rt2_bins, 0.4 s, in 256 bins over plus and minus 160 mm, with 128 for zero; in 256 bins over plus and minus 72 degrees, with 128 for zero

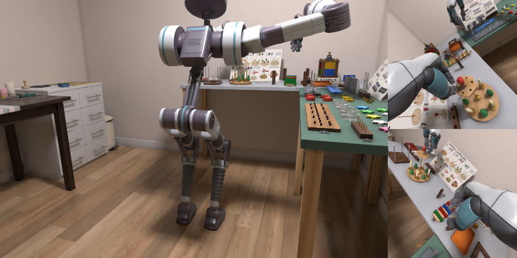R 553 -519 1058, 0 0 -100, 91 42 0, 24, tips 21 36 153, 34 80 154, 9 80 154. L 748 -118 1025, 0 -7 -100, -2 100 -7, 0, tips 21 -44 153, 24 -72 154, 9 -55 79. Base. Camera -1492 -496 1032, 91 32 -26, 33 -94 -2

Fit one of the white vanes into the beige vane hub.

0 128 128 128 128 128 128 202 128 128 128 128 128 128 128 128 128 128 128 123 128 128 128 254 128 128 128 128 128 128 128 128 128 128 128 128
